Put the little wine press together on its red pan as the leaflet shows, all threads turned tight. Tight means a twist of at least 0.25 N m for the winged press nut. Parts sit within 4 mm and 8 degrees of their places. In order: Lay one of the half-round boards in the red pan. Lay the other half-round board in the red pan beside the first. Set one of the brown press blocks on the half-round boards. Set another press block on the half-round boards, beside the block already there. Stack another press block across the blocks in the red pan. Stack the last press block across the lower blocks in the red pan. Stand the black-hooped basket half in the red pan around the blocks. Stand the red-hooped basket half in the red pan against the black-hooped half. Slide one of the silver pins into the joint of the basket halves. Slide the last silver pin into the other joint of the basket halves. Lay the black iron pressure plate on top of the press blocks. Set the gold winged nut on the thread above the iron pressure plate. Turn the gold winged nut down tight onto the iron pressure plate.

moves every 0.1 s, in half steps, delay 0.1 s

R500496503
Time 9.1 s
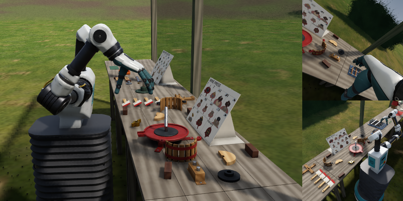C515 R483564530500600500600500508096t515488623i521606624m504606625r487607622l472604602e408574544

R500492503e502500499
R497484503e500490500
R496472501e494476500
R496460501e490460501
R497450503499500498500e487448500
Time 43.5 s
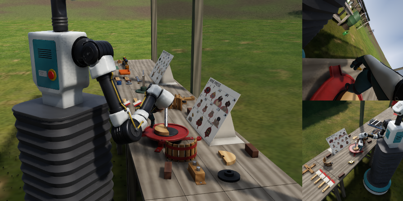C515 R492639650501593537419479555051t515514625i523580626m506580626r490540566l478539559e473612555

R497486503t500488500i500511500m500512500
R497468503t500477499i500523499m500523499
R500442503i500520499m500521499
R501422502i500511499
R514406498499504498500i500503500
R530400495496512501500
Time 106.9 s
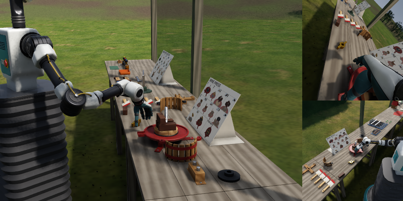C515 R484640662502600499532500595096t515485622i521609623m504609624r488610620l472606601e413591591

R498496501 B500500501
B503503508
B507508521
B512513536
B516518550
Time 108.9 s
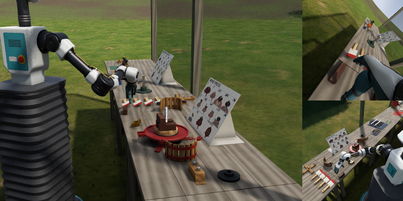C515 R461640767502600501482500598096t515485622i521609623m504609624r488610620l472606601e433591671

hold
hold
hold
R490502501500504503500
R480510504500508506500
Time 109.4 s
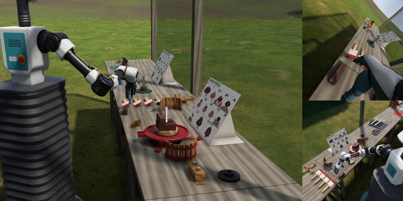C515 R461640768502600501482500598096t515485622i521609623m504609624r488610620l472606601e433592672

R465522508498514507500
R459532511498516510500
R467534507498512507500
R484528503500506503500
R496520501
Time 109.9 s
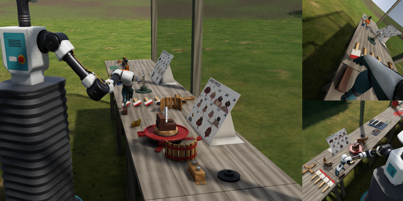C515 R453647769495600499493500600096t515485622i521609623m504609624r488610620l472606601e425600674

R498512501
hold
hold
hold
R499510498
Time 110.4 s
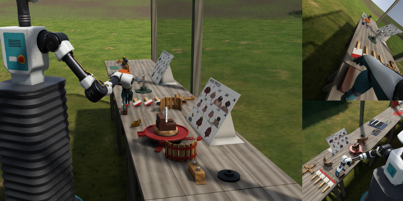C515 R453650769495600500493500600096t515485622i521609623m504609624r488610620l472606601e424601674

R500522497
R499526498
R498522501
R498512501
hold
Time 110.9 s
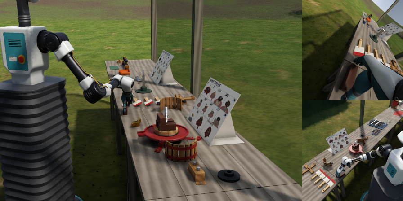C515 R453656769495600500493500600096t515485622i521609623m504609624r488610620l472606601e421603675

hold
hold
Rt500512503i500486502m500488501r500489502l500490506
R497498500
Ri500491501m500490501r500490501l500490505
Rt501500500i500501500m500494500r500490500l500495502
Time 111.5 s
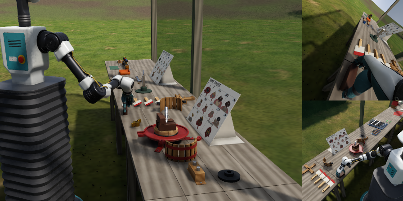C515 R453656769495600500493500600089t515494624i521597625m504598625r488599622l472595607e421603675

Rt500491497m500495500r500496500
Rt500506501i500495501m500499500r500495500
Rt500516503i500491501m500499501
Rt500524503i499489501m500498500
Ri499490501m500495500
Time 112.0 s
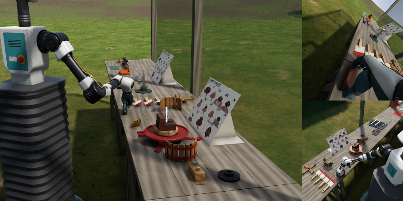C515 R453656769495600500493500600086t515495624i521596625m504597625r488592622l473590609e421603675

Ri499488501m500493500
Rt501517502i500487501
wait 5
R498498501
hold
hold
R498488501
R500476500500498500500
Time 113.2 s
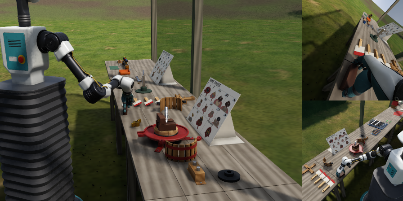C515 R453655769495600499493500600086t515496624i521596625m504596625r488591622l472591609e421603675

R508456501500492500500
R515440503500484500500
R525422505500476500500
R531412505500472500500
R534408506500470500500
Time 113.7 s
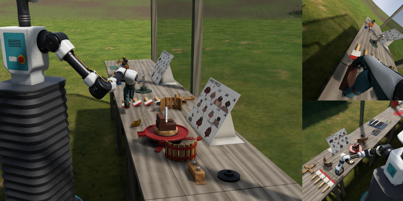C515 R459640770495600499478500598086t515496624i521596625m504596625r488591622l472591609e432593676

R534408506502468499500
R534408506502466499500
R535410504500466500500
R534410506500468500500
R532412504500468500500
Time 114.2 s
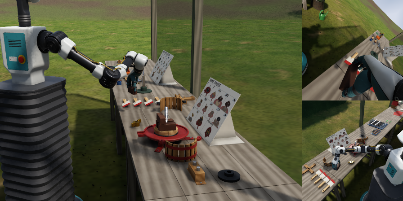C515 R468617771497600498450500587086t515496624i521596625m504596625r488591622l472591609e442582686

R527426504500474500500
R518444503500480500500
R511464501500486500500
R507476499500492500500
R502486499
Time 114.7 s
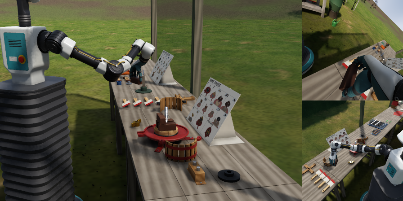C515 R474604772496600498436499577086t515496624i521596625m504596625r488591622l472591609e445577697

hold
hold
Rt500517501m500494500
hold
hold
hold
R496496498
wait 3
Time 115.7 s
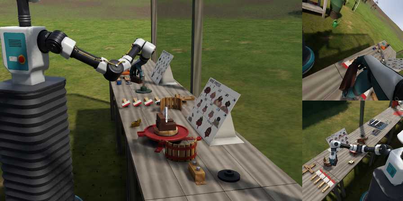C515 R474604772497600498436499577086t515496624i521596625m504596625r488591622l472591609e445577697

B500499498
B498494492
B496487484
B495480475
B493475466
B491470459
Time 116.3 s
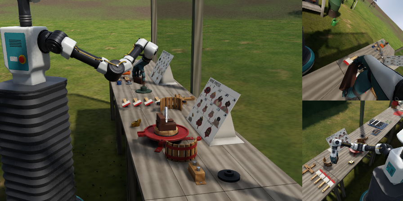C515 R482604760497600498440500580086t515496624i521596625m504596625r488591622l472591609e450577684

B489465453
B488462449
B487460445
B487459445
B487458444
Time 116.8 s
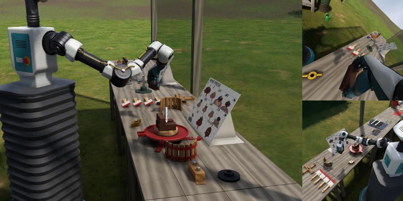C515 R506604718496600499456499590086t515496624i521596625m504596625r488591622l472591609e461577648

B487459445
B488462449
B489465453
B491470459
B493475465
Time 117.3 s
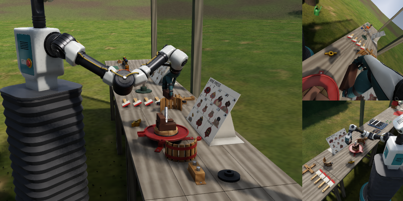C515 R522604671496600500474499596086t515496624i521596625m504596625r488591622l472591609e465577613

B494480473
B496486481
B498493491
hold
hold
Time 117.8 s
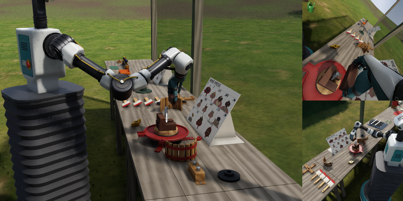C515 R526604652496600500481499598086t515496624i521596625m504596625r488591622l472591609e465577601

hold
hold
Rt501516502i499487501
hold
hold
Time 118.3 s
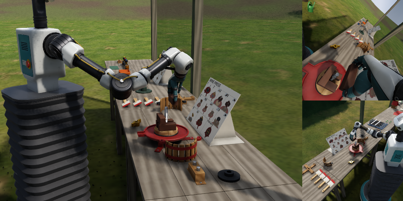C515 R526604653496600500481499598086t515495624i521595625m504596625r488591622l472591609e465577601

hold
R496498501
R496506501
R496518498
R495538497
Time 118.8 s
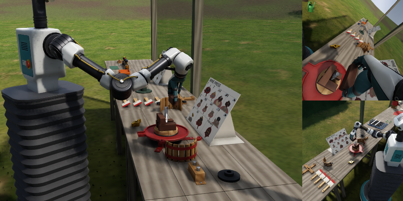C515 R526605653496600500481499598086t515495624i521595625m504596625r488591622l472591609e464578601

R493554498
R492564496
R492564496500500497500
R493552498
R493536498
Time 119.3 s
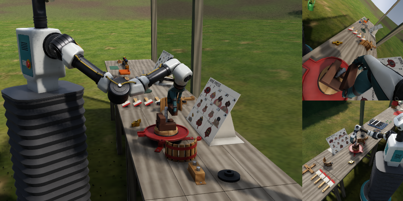C515 R525621652497600500481499598086t515495624i521595625m504596625r488591622l472591609e461583600

R492526499
R489522499
R492516499
R493510498
R496504501
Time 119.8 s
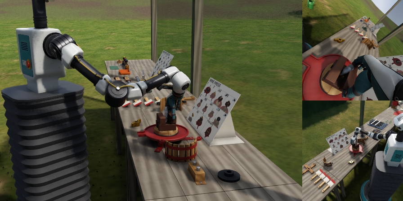C515 R524628651497600500481499598086t515495624i521595625m504596625r488591622l472591609e459585600

R496500501
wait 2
Rt500512502i500490501m500496500
Rt500504501i500497501m500499500l500501500
Rt500499500i500501500m500501500r500501500
Rt500497500i500503500m500503500r500504500l500503499
Rt500496500i500505500m500505500r500506500l500505498
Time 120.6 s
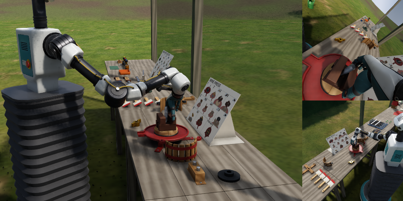C515 R523628651497600500481499598090t515492624i521597625m504598625r488593622l472592608e459585600

Rt500493498i500509499m500509500r500513500l500513494
Rt500496499r500511500
Rr500508500
hold
Rt500501500
hold
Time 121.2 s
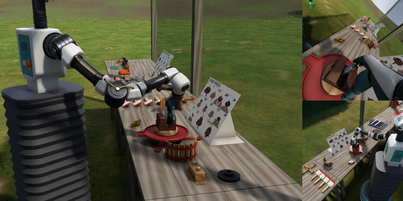C515 R523628651497600500481499598096t515487623i521606624m504606625r488607622l472603603e459585600

R498494501
R498492501
R496482501
R497470503499502498500
R506454513494512500500
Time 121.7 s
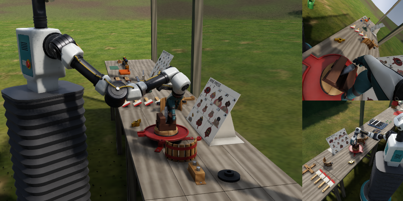C515 R523626651497600500481499598096t515488623i521606624m504606625r488607622l472603603e459585599

R519448526487524498500
R533460545481538496500
R541482557476546497500
R538500554477544498500
R529510541482534500500
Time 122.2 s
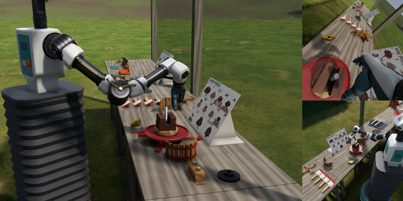C515 R531618660497599487509514599096t515488623i521606624m504606625r488607622l472603603e462587617

R517516523489520499500
R505516509494510500500
R498510501
hold
hold
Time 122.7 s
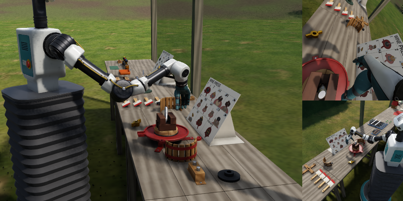C515 R535622664494598480522521595096t515488623i521606624m504606625r488607622l472603603e462588624

hold
hold
hold
hold
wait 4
Ri501500500m501500500r500484501l500497502
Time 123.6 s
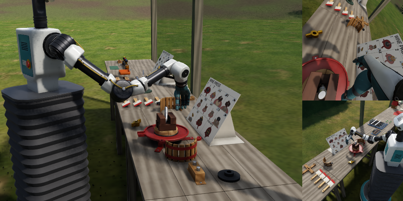C515 R535622664494598480522521595096t515488623i521606624m504606625r488607622l472603603e462588624

Ri502500500r500451490l502470506
Ri502500500m502500500r502439466l506443491
Ri502500500r503454449l507442462
Rr502481459l504468454
Rl501493470
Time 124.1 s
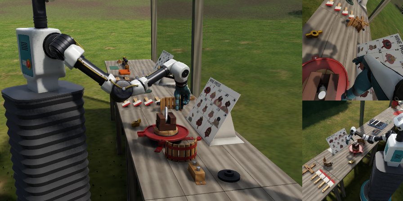C515 R535622664494598480522521595096t515488623i524606624m506606625r490540575l479537573e462588624

Rr500500495l500502488
Rr500500498
Rr500500498l500501497
Rr500500498l500500498 B504501506
Rr500500498 B511503519
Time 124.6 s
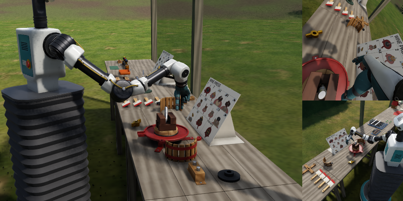C515 R535622665495598480522520595096t515488623i524606624m506606625r490539568l478540560e462588625

B520505534
Rr500501499 B529507547
Rr500501499 B536509557
B541510566
B543511571
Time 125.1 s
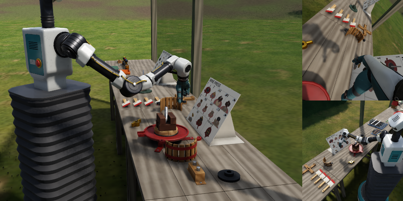C515 R540622709498598480504521598096t515488623i524606624m506606625r490540567l478539560e475588657

B544512573
B543513573
B540511568
B536510560
B531508550
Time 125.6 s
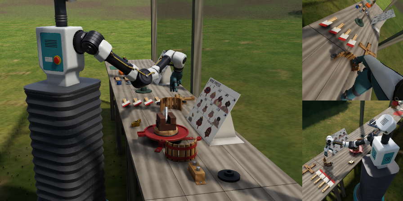C515 R533622771503598479480521596096t515488623i524606624m506606625r490540567l478539560e484588703

B523506538
B514503524
hold
hold
hold
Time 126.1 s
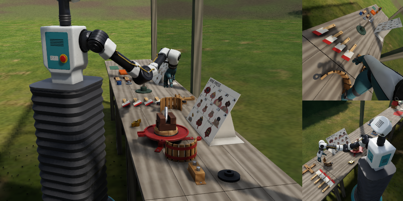C515 R528622788505598480472521594096t515488623i524606624m506606625r490540567l478539560e484588717

R497496500
hold
hold
hold
hold
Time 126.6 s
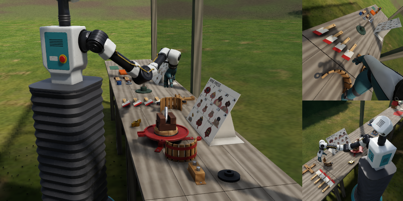C515 R528622788505598480473521594096t515488623i524606624m506606625r490540567l478539560e484588718

hold
hold
hold
hold
hold
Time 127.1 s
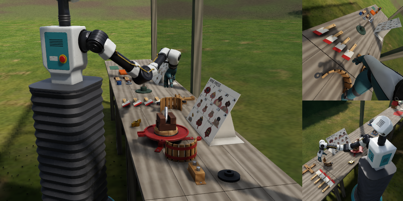C515 R528622788505598480473521594096t515488623i524606624m506606625r490540567l478539560e484588718

hold
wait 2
R497508503499502498500t500504501i500497501m500498500
R497522505499504498500t500518502i500484501m500488500
R496542511496508498500
R499554514495512497500t500514501i500488500m500489500
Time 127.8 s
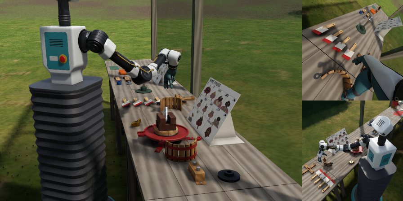C515 R528626789505598479475522594084t515498624i524595626m506599626r490540567l478539560e482589720

R497550515495510497500t500511500i500489500m500488500
R498534510496508498500t500511500i500488500m500488500
R497518505t500505500i500490500m500488500
R498510501499502498500t500503500m500495500
R497504500t500502500m500495500
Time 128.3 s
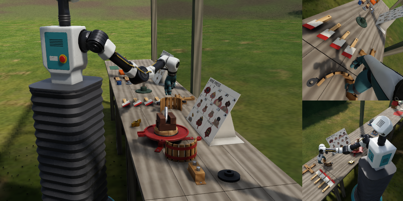C515 R528636792504597475482526595051t515514625i524578625m506581626r490540567l478539560e478590724

hold
Ri500498500r500500499
Rt501507499i500496500m500496499r500500498l501500498
Rt500501500i500501500m500499500r500500499l501500500
Ri500502500
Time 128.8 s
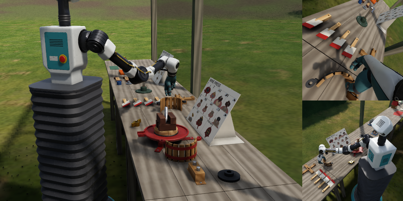C515 R528637792505597474482526595042t515519624i524575626m506576625r490540565l479539558e478590724

Rr500500501l500500501
hold
R497498497t500506500i500495500m500495500
R497512497502502499500
R499526496t500506500i500495500m500495500
R497532497t500505500i500495500m500495500
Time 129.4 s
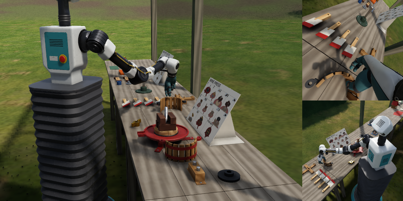C515 R528640792505597475483526595035t515522625i524572626m506572625r490540566l479539559e478591724

R499526498t500505500i500495500m500495500
R497514500t500505500i500494500m501495500
Rt500506500i500494500m501495500
Rt500506500i500494500m500495500
Rt500505500i500494500m500494500
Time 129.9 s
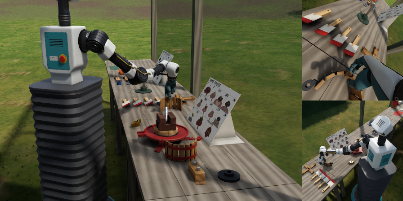C515 R528644792505597475483526595019t515530625i524564626m507564626r490540566l479539559e477591724

Rt500506500i500494500m500494500
Rt500506500i500494500m500494500
Rt500506500i500494500m500494500
Rt500506500i500494500m500494500
Rt500505498i499497499m500498499
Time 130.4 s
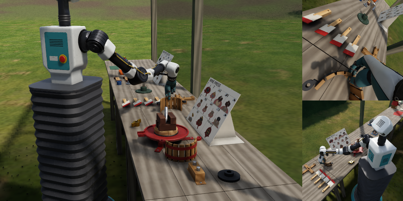C515 R528644792505597475483525595006t515536626i524556626m507557626r490540566l479539559e477591724

Rt501512496i498495498m499495497r500500498l500500499
Rt502519492i498492496m499493495r500500497l500500497
Rt502521492i498490496m499491495l501500497
Rt502520492r500500497
Rr500500497l501501498
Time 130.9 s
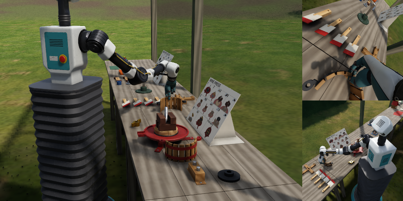C515 R528645792505597475483525595004t515538625i524556626m506556625r490540563l479539557e477591724

Rt502519493l501500498
Rr500500497l500500498
Rl500500498
hold
Rr500501497l500501498
R497494500
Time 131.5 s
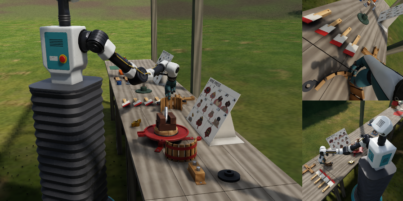C515 R528644792505597475483525595004t515538625i524556626m506556625r490540559l479540553e477591724

hold
Rr500501499l500501499
hold
hold
R497484497r499501499
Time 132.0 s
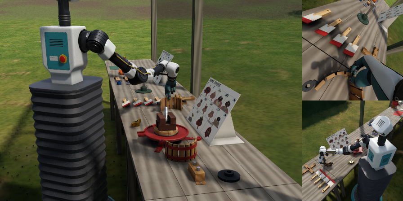C515 R528644792505597475483525595004t515538625i524556626m506556625r490541557l478542551e477591724

R496470498
R485452507499510498500
R472438516499520498500
R457426526500532500500
R447422534500540500500
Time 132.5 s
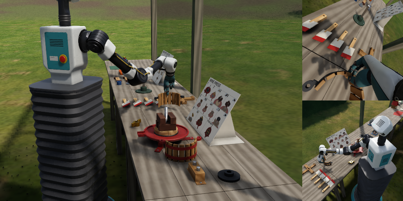C515 R523633795502597475495525597004t515538625i524556626m506556625r490542556l478542551e475593724

R441422539500544500500
R438422542500546500500
R439422539500548500500
R439422539502548499500
R439424539500548500500
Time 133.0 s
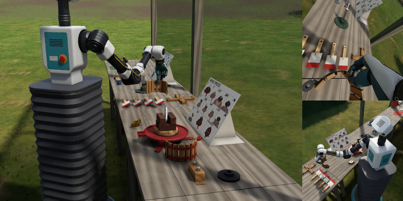C515 R508614805492597477535524590004t515538625i524556626m506556625r490542556l478542551e464593735

R437424540500548500500
R437424540500548500500
R439428539500546500500
R449440530500538500500
R461452522500530500500
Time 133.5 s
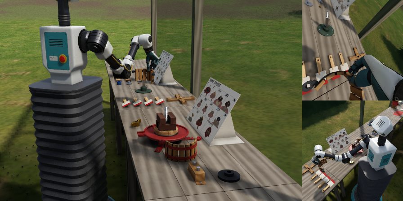C515 R493596816483597483568524569004t515538625i524556626m506556625r490542556l478542551e450586750

R475468513500520500500
R484480509500512500500
R490488503
hold
hold
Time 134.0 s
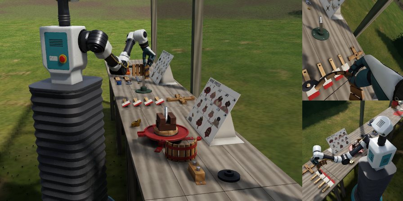C515 R489592819482597485575524562004t515538625i524556626m506556625r490542556l478542551e446583754

hold
hold
hold
R497498497
hold
hold
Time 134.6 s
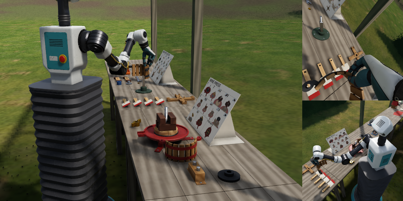C515 R489592818482597485575524562004t515538625i524556626m506556625r490542556l478542551e446583753

hold
B499499499
B496497496
Ri498489496m500492496r500501500 B491493491
B486489486
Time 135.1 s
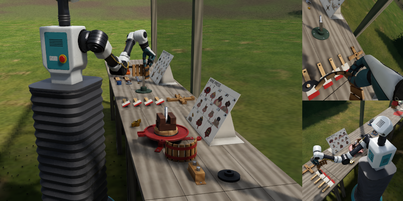C515 R490593817482597485575524561004t515538625i524556626m506556625r490542556l478542551e448583751

B480485482
B476482478
B472479474
B469477470
B465475467
